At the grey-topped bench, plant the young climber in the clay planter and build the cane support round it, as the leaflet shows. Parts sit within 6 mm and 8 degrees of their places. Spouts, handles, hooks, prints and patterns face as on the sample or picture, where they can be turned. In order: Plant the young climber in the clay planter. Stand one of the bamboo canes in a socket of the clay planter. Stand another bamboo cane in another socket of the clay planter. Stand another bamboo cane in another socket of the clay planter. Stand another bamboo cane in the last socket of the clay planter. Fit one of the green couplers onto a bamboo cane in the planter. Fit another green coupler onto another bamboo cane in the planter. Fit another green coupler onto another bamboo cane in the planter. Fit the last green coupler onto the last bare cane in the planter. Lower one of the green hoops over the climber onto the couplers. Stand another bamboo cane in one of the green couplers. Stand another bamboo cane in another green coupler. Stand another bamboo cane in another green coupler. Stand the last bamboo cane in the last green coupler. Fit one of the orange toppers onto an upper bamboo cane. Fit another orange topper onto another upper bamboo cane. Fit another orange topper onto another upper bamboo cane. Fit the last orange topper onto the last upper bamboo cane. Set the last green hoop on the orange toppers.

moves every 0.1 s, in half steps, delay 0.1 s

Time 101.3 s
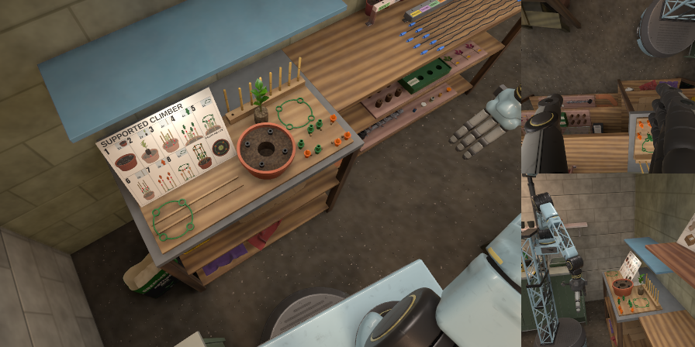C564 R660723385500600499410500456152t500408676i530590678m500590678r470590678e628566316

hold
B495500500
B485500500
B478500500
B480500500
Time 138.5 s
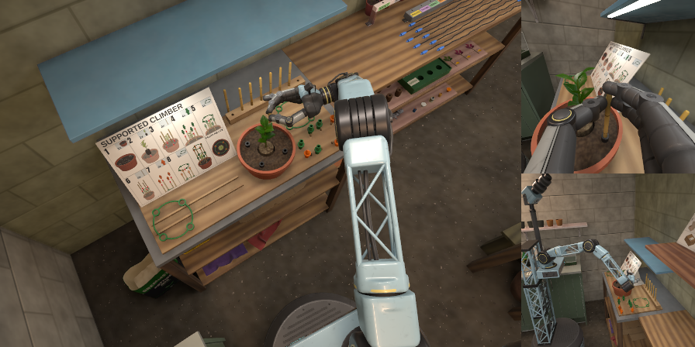C564 R502750427405520476475497597003t500487675i530499674m500514679r470594676e550662357

R498514500
R498510500
R498506500
R498502500
hold
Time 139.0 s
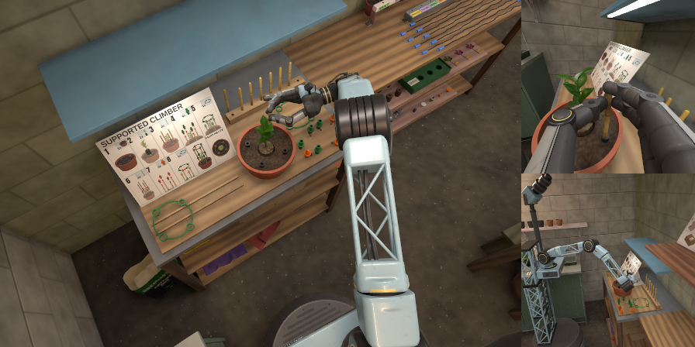C564 R502750427405520476475497597003t500487675i530499674m500514679r470594676e549661357

hold
hold
R498502498t500506498i500499500m500492497
R498500498t500499500i500499500m500499500
R500496500i500501500m500501500
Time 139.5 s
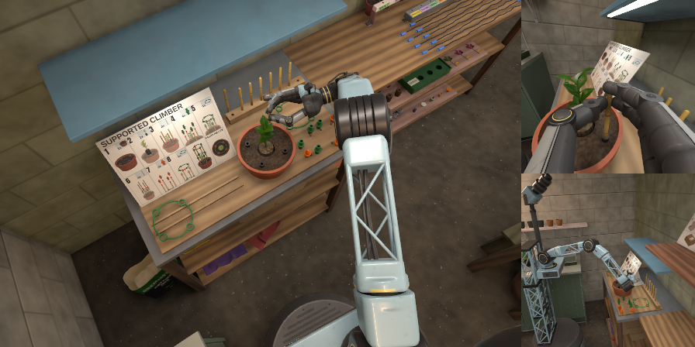C564 R502749427405521476475498597005t500487675i530499674m500515680r470594676e549661357

R502492500t500499500
R517490503i500502500m500501500
R534490509t500499499i500503500r500502499
R534494511500504500500t500495500i500508501m500504499r500506498
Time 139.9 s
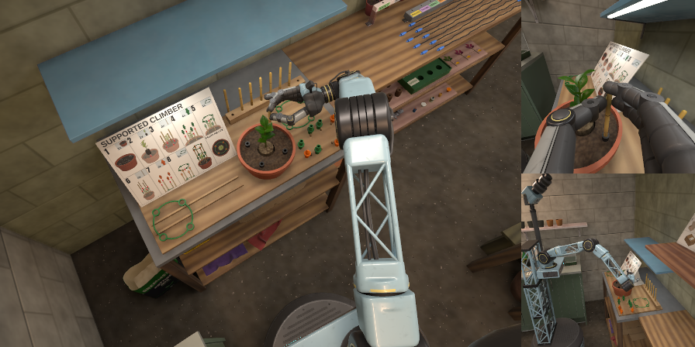C564 R505748428405521476475498597007t500486675i530501674m500516680r470595676e551660357

R524498512500508500500t500490501i500516503m500506499r500515492
R520504527500516500500i500516503m500505499r500517490
R527512546498524502500i500512502r500516490
R535520569498532502500t500498500i500507501r500513491
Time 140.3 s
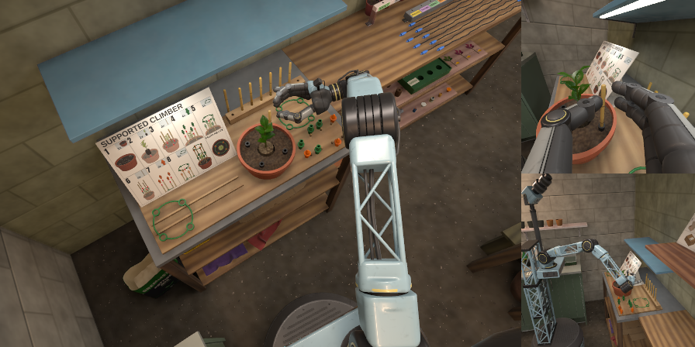C564 R511749434403520487486498599021t500477676i530518677m500522679r470613666e555661357

R539524583498536500500r500511492
R540524587500538500500i500502501r500508494
R538524587500540502500
R533522582500540500500
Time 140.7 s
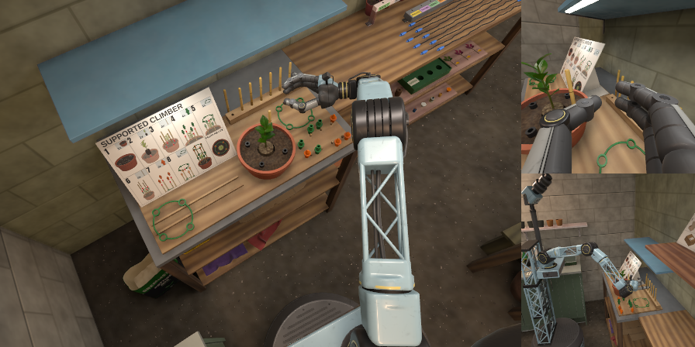C564 R519754453403519512512499599022t500477676i530521678m500522679r470623658e561667359

R528520577500540500500r500502498
R523516569500542500500r500502498
R522518565498542500500
R519516560498540498500
